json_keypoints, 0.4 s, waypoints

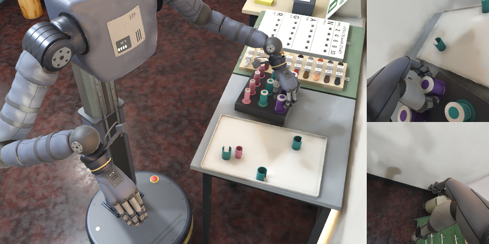R 404 -304 283, 0 0 -100, 100 0 0, 96, tips 15 -12 123, 21 106 124, 4 106 125, -13 107 122, -28 104 102. L 406 494 95, -1 -2 -100, -98 18 1, 46, tips 16 -15 125, 24 -75 126, 6 -75 125, -10 -43 57, -22 -42 51. Base. Camera 946 -647 1234, -48 50 -72, 74 67 -3
{"right": {"points": [404.5, -304.4, 403.0, 346.5, -304.4, 283.0, 462.5, -304.4, 283.0], "thumb": [14.9, -12.0, 123.1], "index": [21.1, 105.6, 124.2], "middle": [3.9, 106.3, 125.3], "ring": [-12.5, 106.7, 121.6], "little": [-28.2, 104.3, 102.2]}, "left": {"points": [407.9, 496.3, 215.2, 374.2, 500.1, 95.5, 438.7, 488.0, 95.0], "thumb": [15.5, -14.7, 124.6], "index": [23.8, -75.3, 125.8], "middle": [6.0, -75.2, 125.1], "ring": [-9.9, -42.5, 56.6], "little": [-22.0, -41.6, 51.1]}, "base": [0.0, 0.0, 0.000]}

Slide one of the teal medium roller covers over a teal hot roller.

{"right": {"points": [404.8, -304.5, 402.7, 346.8, -304.5, 282.8, 462.8, -304.5, 282.7]}, "left": {"points": [423.4, 485.9, 270.4, 385.7, 494.4, 150.7, 458.1, 473.7, 150.1], "thumb": [15.6, -11.1, 124.5], "index": [23.8, -81.1, 125.7], "middle": [6.0, -82.0, 125.1], "ring": [-9.8, -40.6, 64.1], "little": [-21.6, -40.6, 57.7]}}
